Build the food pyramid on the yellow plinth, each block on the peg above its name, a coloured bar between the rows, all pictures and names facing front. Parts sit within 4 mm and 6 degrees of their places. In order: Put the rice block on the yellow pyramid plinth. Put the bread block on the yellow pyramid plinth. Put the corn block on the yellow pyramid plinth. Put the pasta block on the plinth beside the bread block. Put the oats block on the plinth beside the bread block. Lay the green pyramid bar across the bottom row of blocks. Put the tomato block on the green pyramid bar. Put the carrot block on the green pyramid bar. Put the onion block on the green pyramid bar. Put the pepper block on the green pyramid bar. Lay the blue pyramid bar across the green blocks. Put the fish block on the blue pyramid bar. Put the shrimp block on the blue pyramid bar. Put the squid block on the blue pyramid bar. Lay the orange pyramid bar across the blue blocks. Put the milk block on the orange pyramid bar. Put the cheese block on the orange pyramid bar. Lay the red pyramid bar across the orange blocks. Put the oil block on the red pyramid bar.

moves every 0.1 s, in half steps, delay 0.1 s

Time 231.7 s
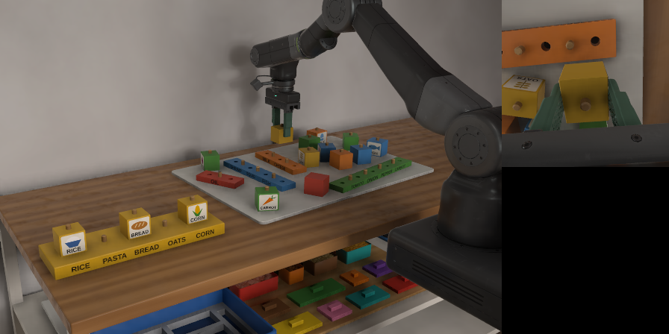C519 R521615652500600500450500587043e555521575

R438472397500556500500
R438478397500558500500
R436480398498558501500
R438482397498560501500
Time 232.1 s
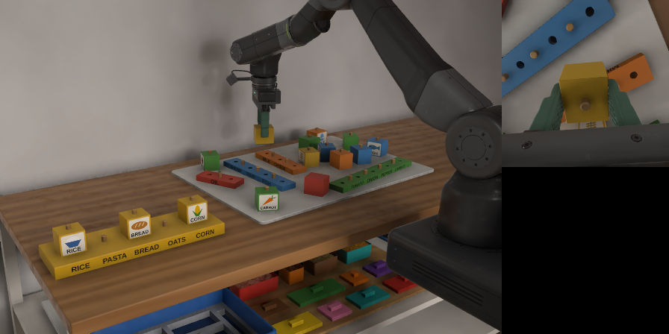C519 R507609629500600501491499600043e550508560

R439482399498564501500
R440482401500564500500
R438482402500564500500
R438482402498566501500
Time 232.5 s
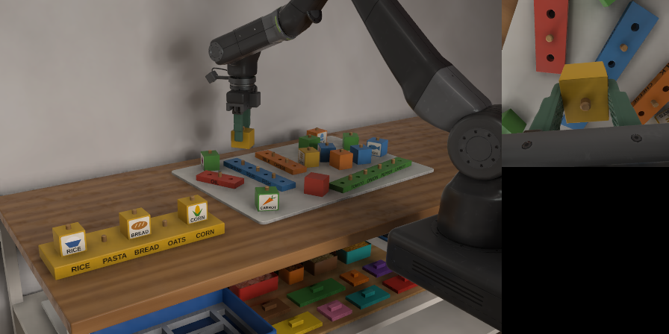C519 R493606607500600501538499593043e545501547

R441482402498566501500
R442482404500566500500
R441482402500566500500
R441482402498566501500
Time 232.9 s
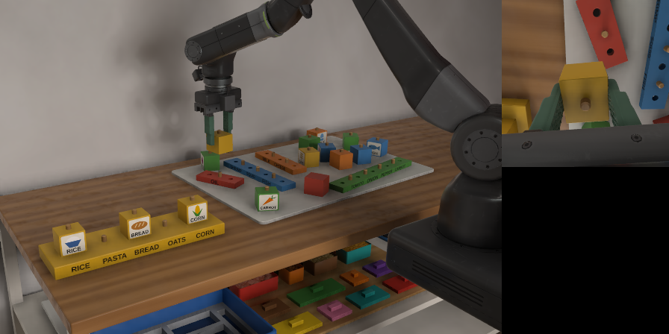C519 R479602586501600501578499563043e540498534

R442482404498566501500
R442482404500566500500
R441482402500566500500
R441482402499566503500
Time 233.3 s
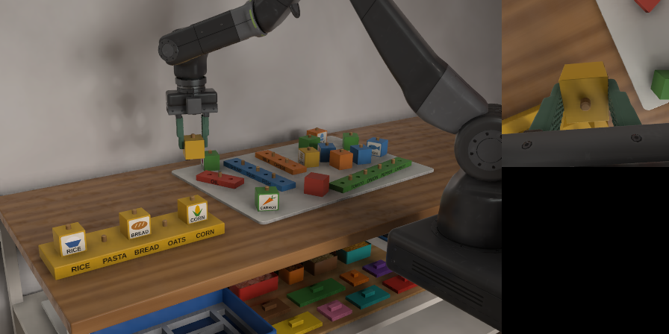C519 R465599564501600500598499517043e536497523

R441482402499564503500
R440480401500562500500
R439482399500562500500
R439484399498562501500
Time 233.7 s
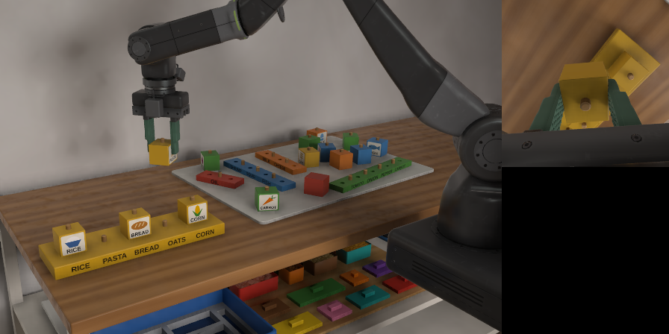C519 R451595542501600500595499469043e531499512

R439482399498558501500
R438480397500556500500
R438488397501554502500
R444522407499546503500
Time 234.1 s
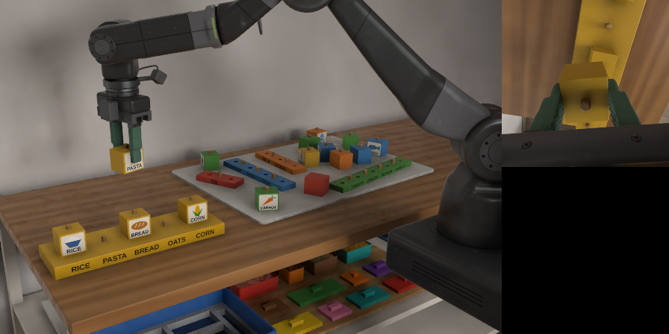C519 R436591520501600500573499431043e524505501

R456558426498536501500
R474588457500522500500
R491600482
R502586496
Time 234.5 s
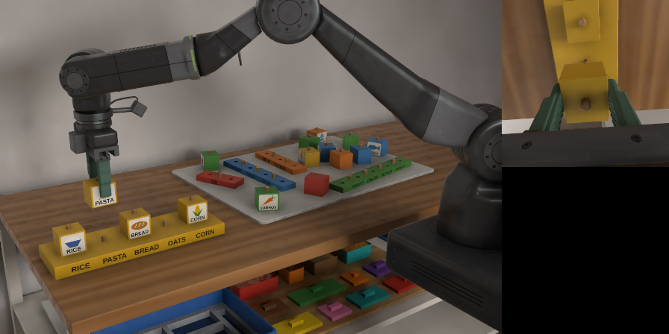C519 R428606506501600500555500417043e515516493

R503562501
R503530501
R503508501
hold
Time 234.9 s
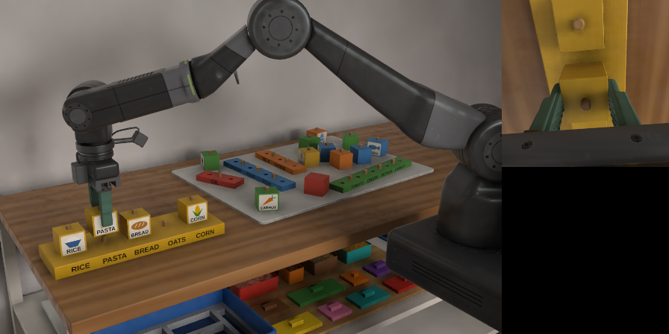C519 R428618506501600500556500417043e512522492

hold
hold
hold
R506496501
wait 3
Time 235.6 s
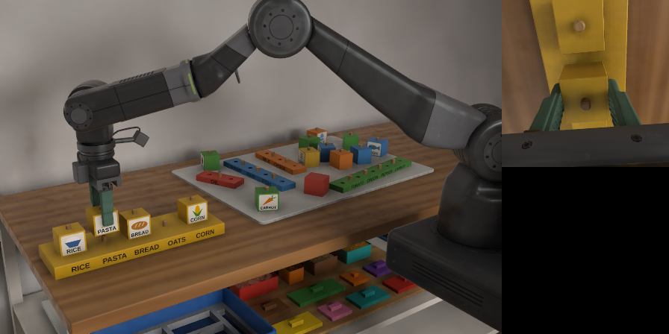C519 R428618506500600500556500417043e512522493

R502504499
R503510498
R503514498498500501500
R504514499
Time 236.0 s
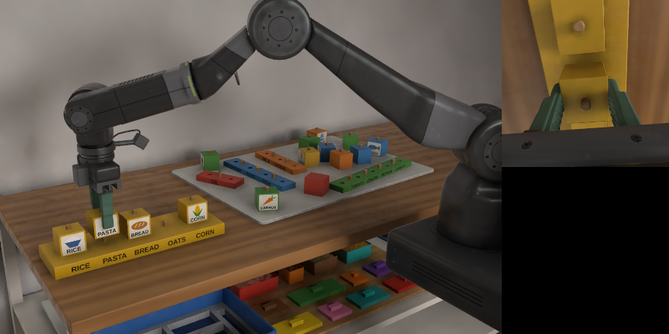C519 R428620506500600500556500417043e512523492

R503512501
R503512501
R503512501
R504508499
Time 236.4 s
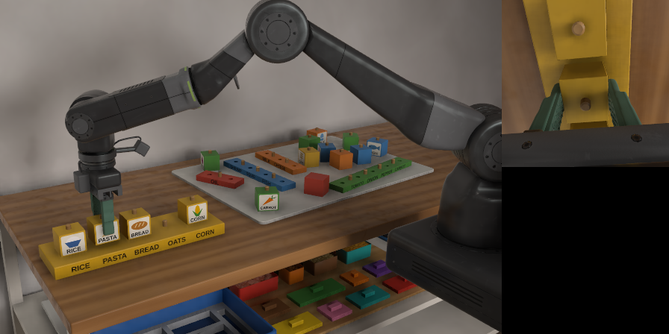C519 R428623506500600499556499417043e511524493

R503502498
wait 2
R503498501
R503498501500500500510
hold
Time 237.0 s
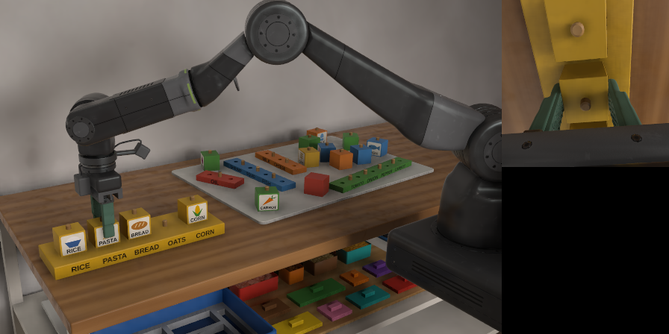C519 R428624506500600500556500417043e511525493

hold
hold
R502494499
R502468499
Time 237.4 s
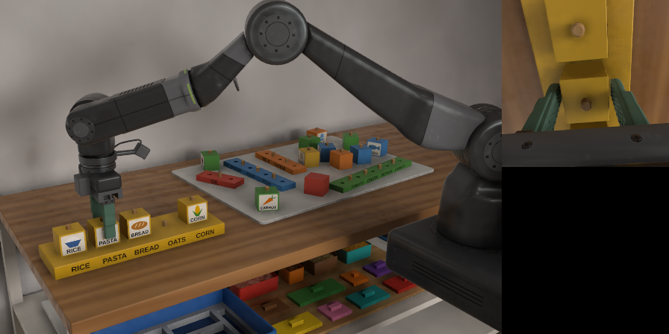C519 R428624506500600500556499417053e511525493

R506436501
R517410515500496500500
R531400532500492500500
R552420557500488500500
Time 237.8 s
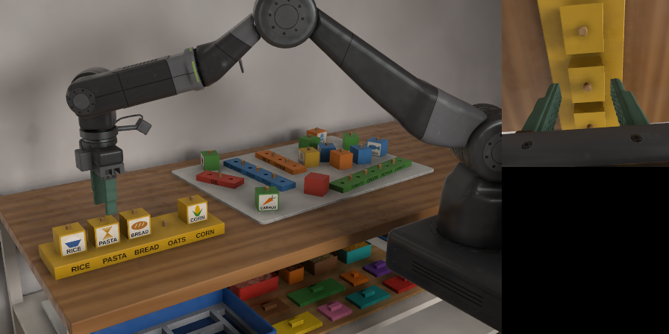C519 R430609508500600500557500418053e514518493

R570450578500482500500
R580476593500476500500
R583490594500474500500
R583502594502474499500
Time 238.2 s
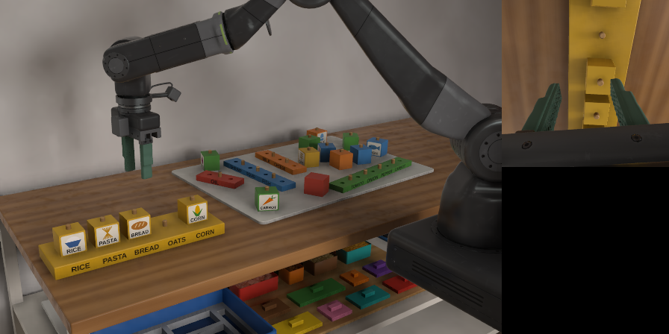C519 R445600526500600499569500428053e525503502

R583508594502474499500
R583510594500472500500
R584508593500472500500
R584510593502472499500
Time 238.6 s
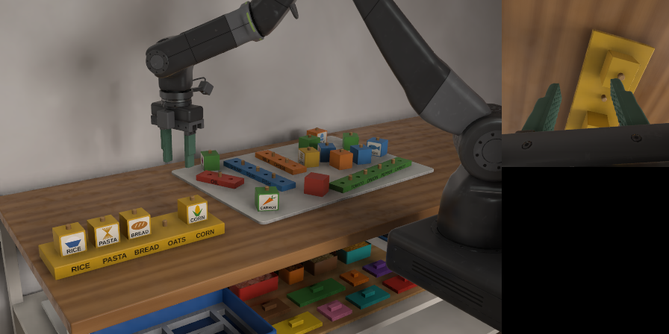C519 R463602547500600499583500444053e534495512

R583510594502470499500
R583510594500470500500
R583510594500470500500
R583510594502468499500
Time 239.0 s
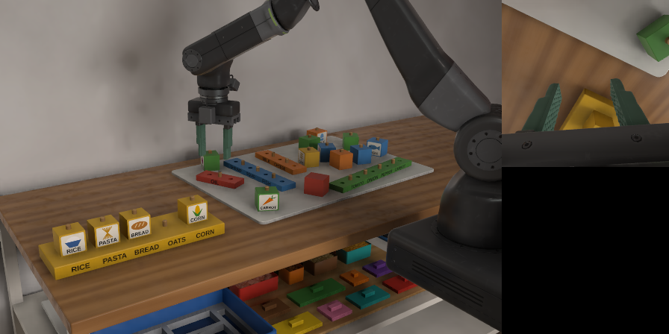C519 R481604568500600499593500464053e541492523

R583510594502468499500
R583510594500470500500
R583510594500470500500
R583510594502472499500
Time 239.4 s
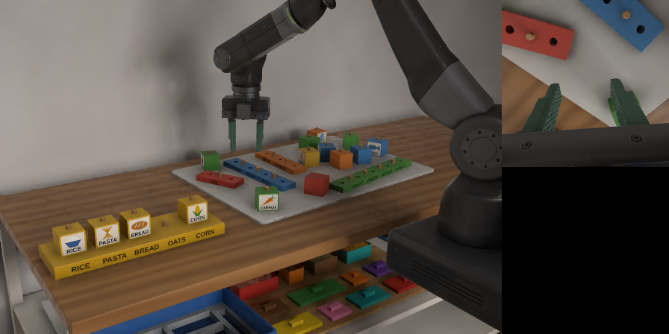C519 R499607589500600499599500487053e548491534

R583510594502472499500
R582510592500472500500
R582512592500472500500
R583512594502474499500
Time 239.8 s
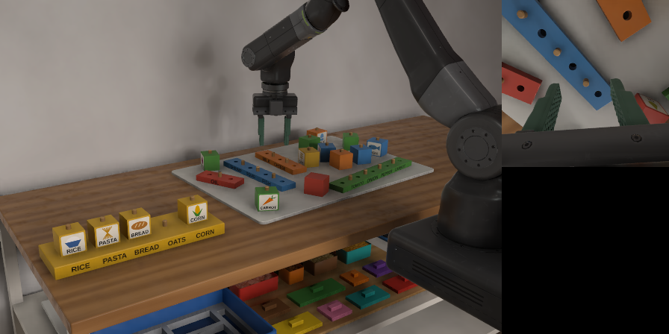C519 R517610610500600499600500509053e555493547

R582512592502476499500
R577514588500478500500
R571516580500482500500
R557518561502488499500
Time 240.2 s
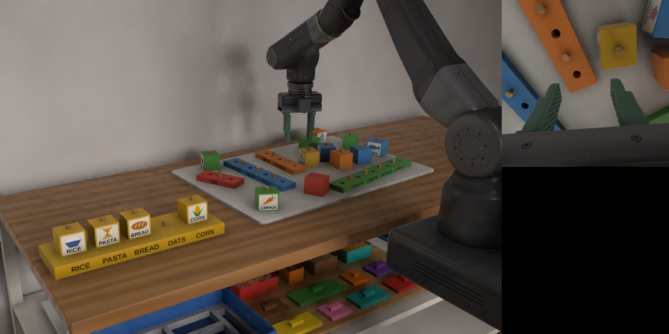C519 R535613631500600499597500526053e562499560

R537518543503494501500
R518512520
R505502504
R501498497
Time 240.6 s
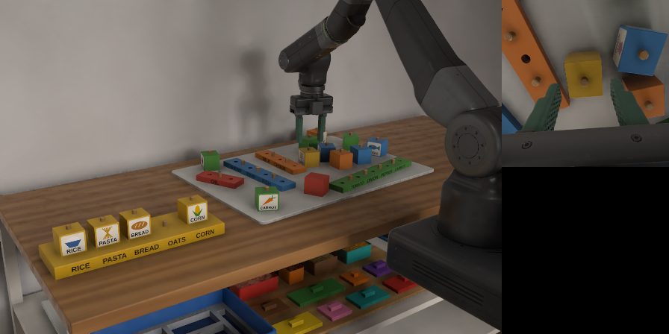C519 R542617639500600500595500530053e565503567

hold
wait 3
R498500497
hold
hold
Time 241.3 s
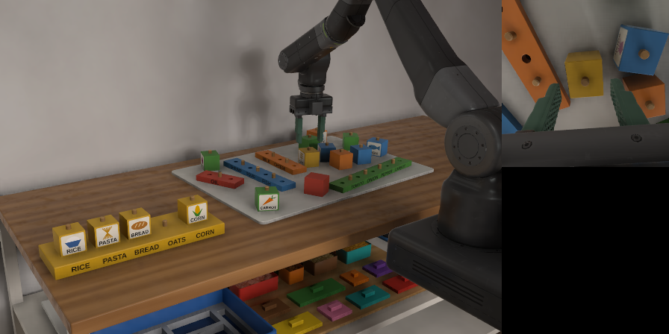C519 R541617638500600500595500530053e565503567

hold
R501514497
R501530497
R502540499
R502542499
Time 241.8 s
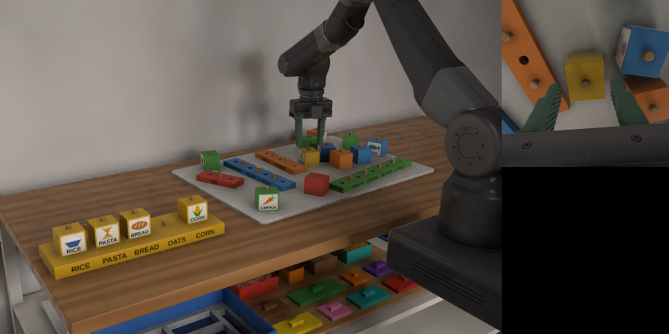C519 R541620638500600500595500530053e564505568

R501536497
R501524497
R502512499500498500500
R502502499
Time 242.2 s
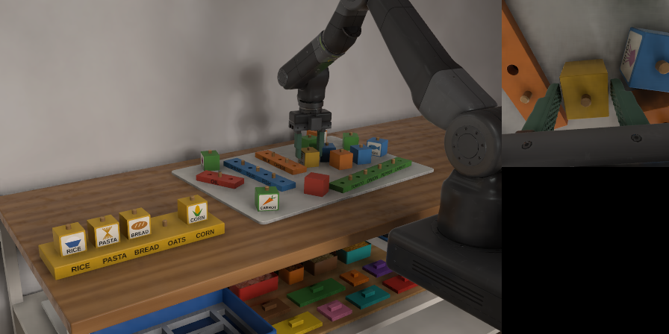C519 R541628638500600500595500530053e563509571

hold
hold
R501498497500500500460
R501498497500500500460
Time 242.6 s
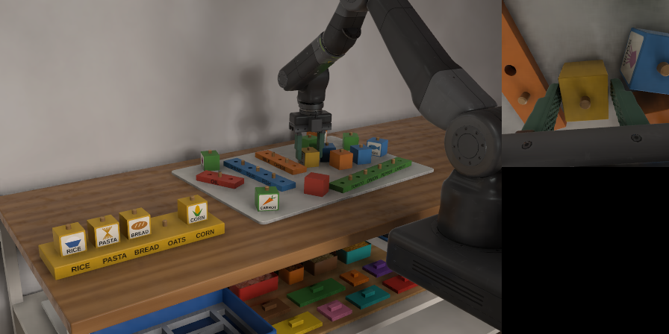C519 R541629638500600500595500531053e563510571

R500498500500500500460
R500498500500500500460
R502500499500500500490
R501500497500500500490
R501496497500500500490
R501478497
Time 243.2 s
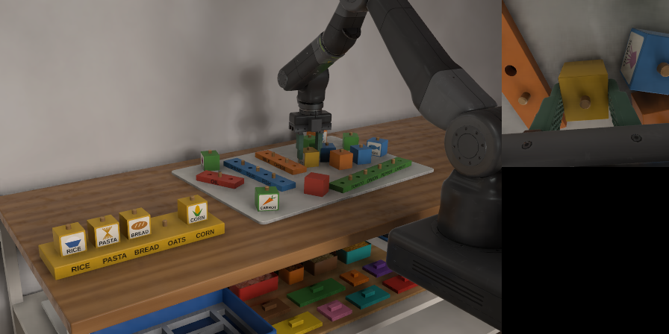C519 R541629638500600500595500531043e563510571

R498458494
R487442480500492500500
R472432461500484500500
R453434435500474500500
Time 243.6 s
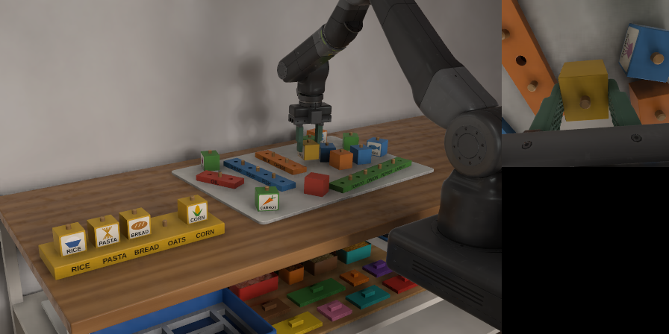C519 R540621637500600500594500533043e564505567

R438442416500464500500
R431454404500458500500
R427464399500456500500
R426474398500454500500
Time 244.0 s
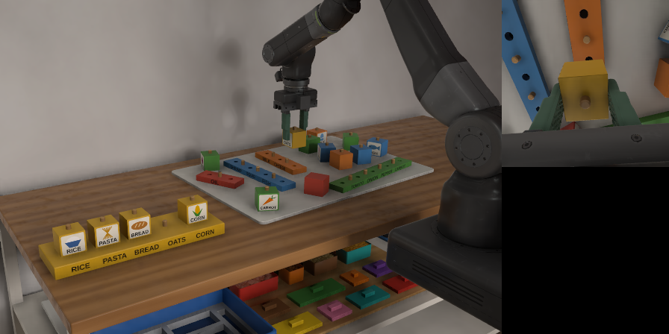C519 R527608620500600500583500556043e561494553

R423478397500452500500
R423478397498450501500
R426478398498448501500
R426480398500448500500
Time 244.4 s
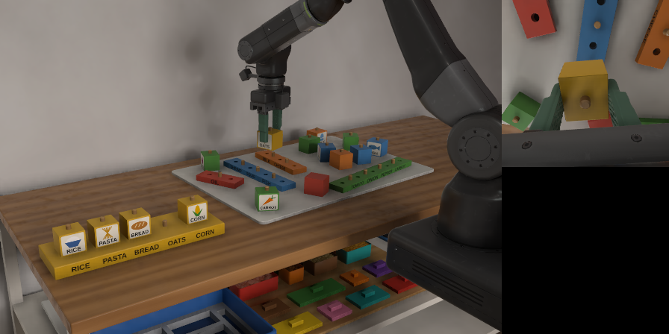C519 R510603597500600501557499582043e555488539

R426480398500448500500
R426480398498448501500
R427478399498448501500
R427478399500448500500
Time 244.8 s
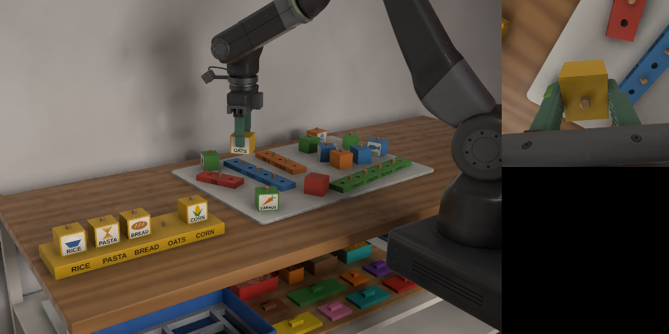C519 R493599575500600501520499598043e551486526

R426478398500450500500
R426480398498452501500
R424478399498452501500
R426478398498454501500
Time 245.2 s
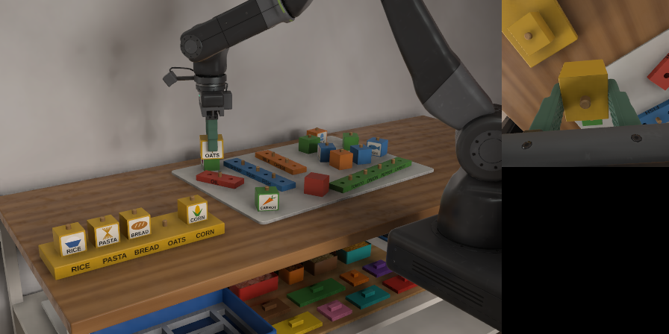C519 R476595552500600501481499598043e545487514

R429486398498458501500
R435514408498464501500
R445550423500472500500
R467586453501484502500
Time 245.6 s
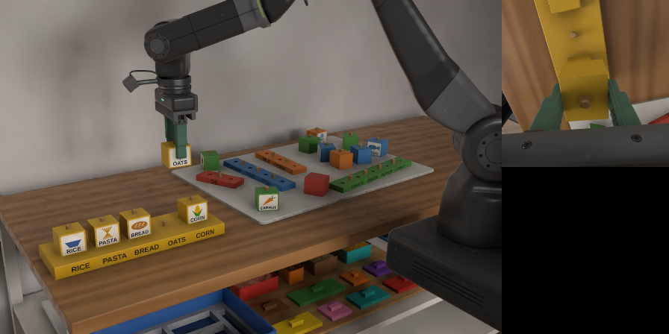C519 R460594530500600500451500587043e537491504

R487604480499494503500
R501590497
R503564501
R503532501
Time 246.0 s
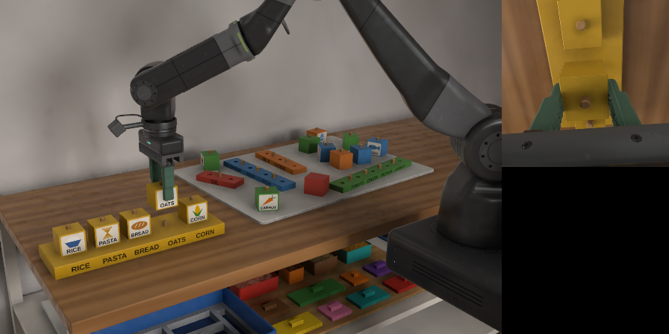C519 R455614524500600500444500583043e527501502

hold
hold
hold
hold
R504498499
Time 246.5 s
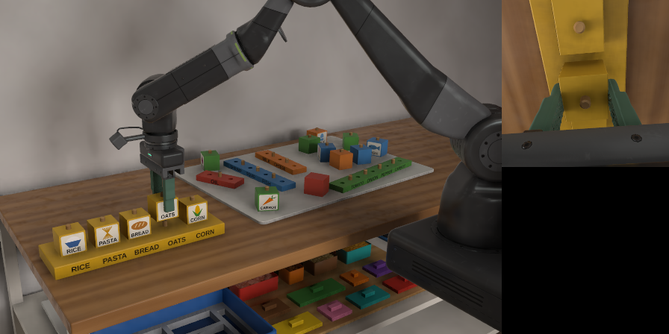C519 R455618524500600500444500583043e526503502

R506498501
hold
R503496501
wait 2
R503504501
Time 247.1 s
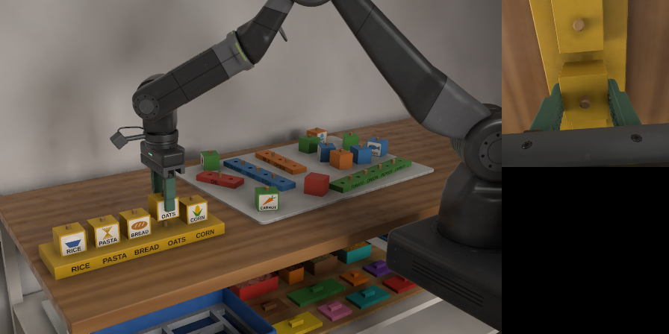C519 R455618524500600500444500583043e526503502

R504510499
R504514499
R503514501
R502514499
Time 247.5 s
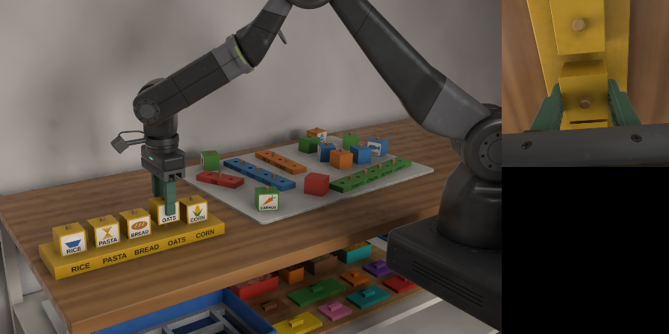C519 R455621524500600500444500583043e525503502

R502512499
R504510499
R503506501
R502502499
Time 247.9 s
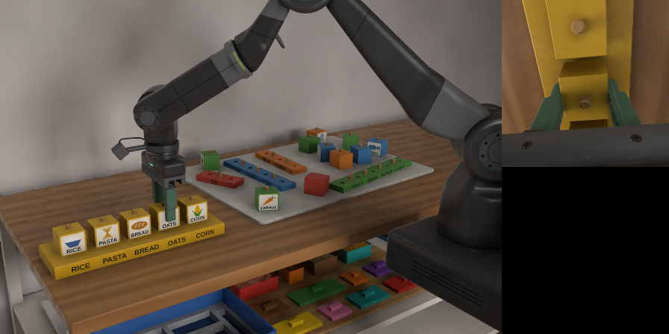C519 R456624524500600500444500583043e524505502

R502500499
R504498499502500499500
hold
R502498499500500500500
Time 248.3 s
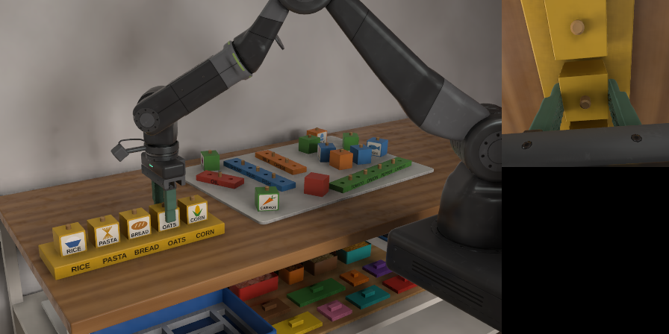C519 R455624524500600501444500583043e523506502

R502498499500500500517
hold
hold
hold
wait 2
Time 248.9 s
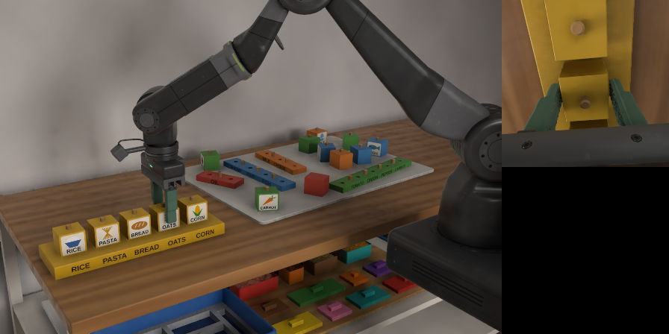C519 R455624524500600501444500583059e523506502

R503494501
R507470503
R517442508
R546432527498510504500
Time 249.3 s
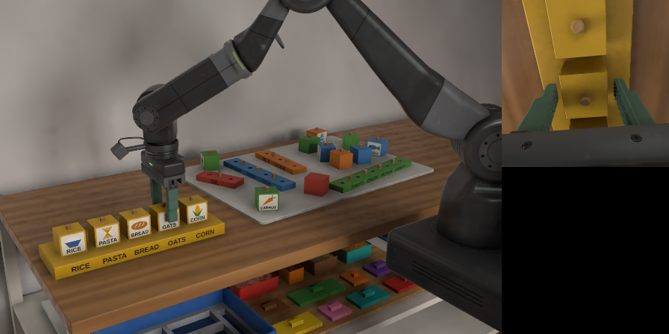C519 R456622524501600501444500583060e524504502

R577440548496520505500
R597462561496524505500
R604484564497526507500
R605496565497530507500
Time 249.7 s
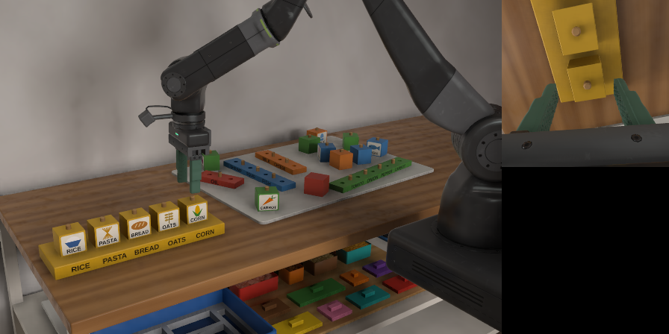C519 R470610534497600499455500589060e538491507

R606498567497530507500
R606500567498530508500
R606500567498532508500
R604500568500534507500
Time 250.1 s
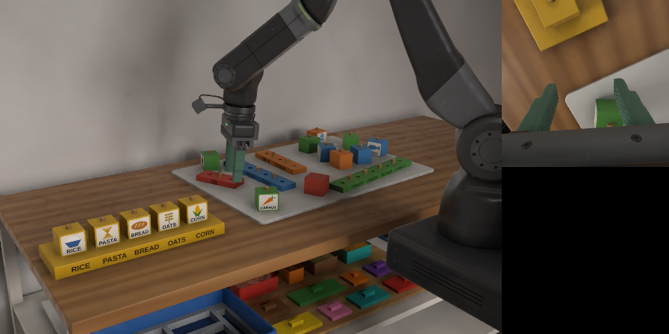C519 R493610548490599498476500597060e551483515

R604500568500536507500
R606498567500536507500
R606498567501534509500
R604500568501534509500
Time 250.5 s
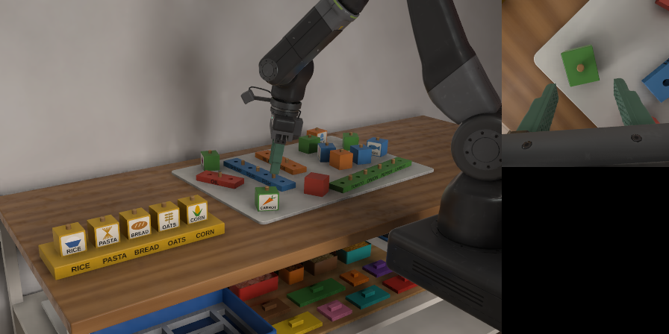C519 R516610564484599500503500600060e564478522

R605500570503534508500
R605500570503534508500
R605500570503534508500
R605500570504532507500
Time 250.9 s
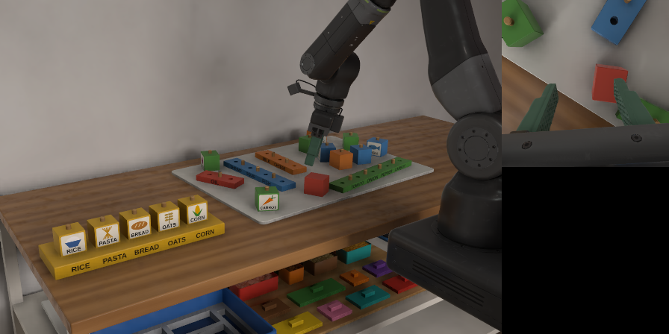C519 R539610579477597506529501596060e575475529

R605500570504532507500
R605500570504530507500
R605500570506528506500
R600500566505526504500
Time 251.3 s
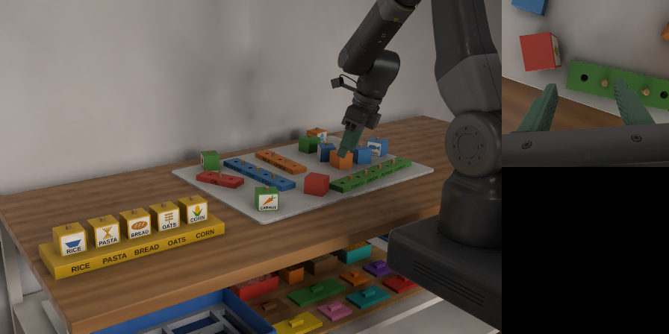C519 R563610595474595515551501586060e586475537

R593500561504522502500
R575500549504514502500
R553500534503508501500
R527498516
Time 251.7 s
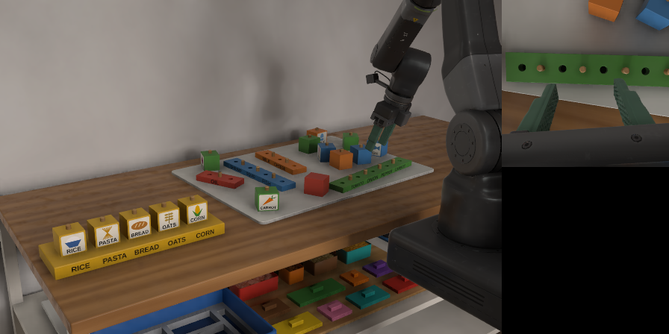C519 R583610608474594522565500576060e596477544

R507498503
hold
hold
hold
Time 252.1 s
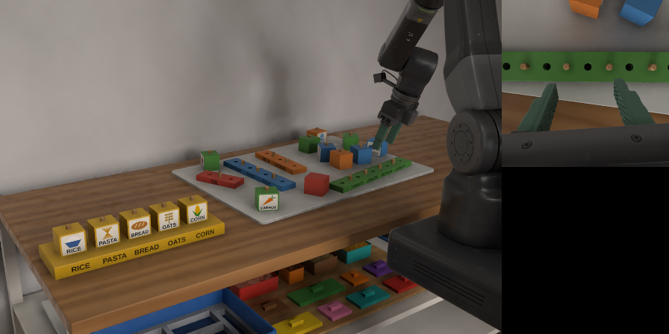C519 R586610610474594523566500575060e597477545

hold
R498500497
hold
R498500497
hold
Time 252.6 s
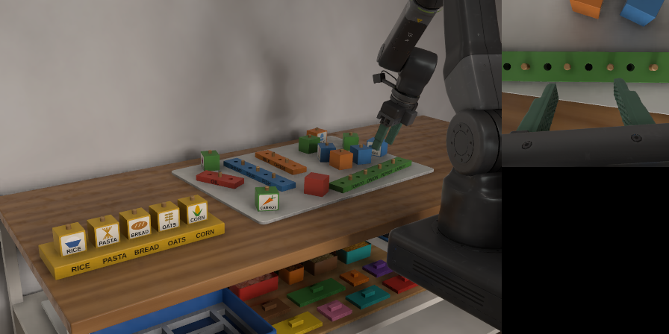C519 R586610610474594523566500575060e597477545

hold
hold
R497500499498482497500
R494502502496460493500
R492506505492442488500
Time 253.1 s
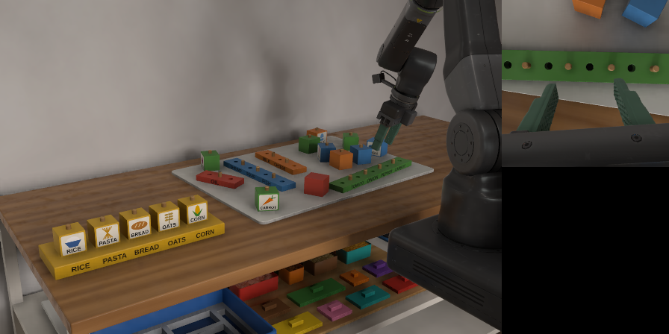C519 R586611610474594521561500579060e597478546

R490506507492428484500
R490506507495424482500
R493506507498422482500
R493508507501422483500
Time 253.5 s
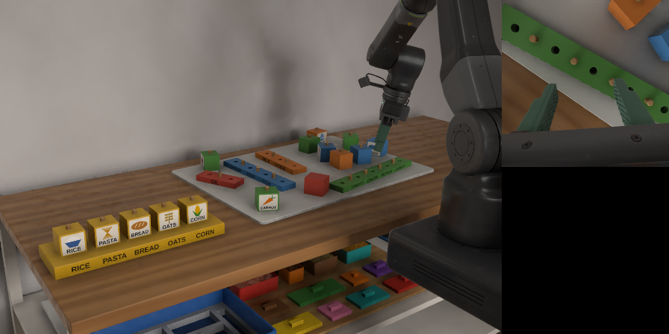C519 R584612612479598503515500599060e594481552

R494510509503424483500
R495512508506426484500
R497512507509430485500
R499512503508444487500
